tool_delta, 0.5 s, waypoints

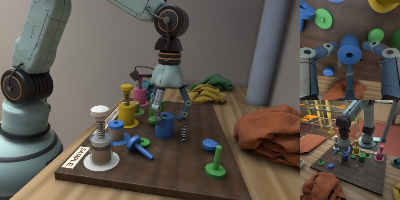R 53 218 530, 0 100 0, 48 0 88, 61, tips 0 -39 146, 33 19 147, -34 19 147. Base. Camera 297, 1 31 95, 100 -4 0

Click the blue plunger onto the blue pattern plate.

R500500477500500500501t500500500i500500500m500500500 B500500500
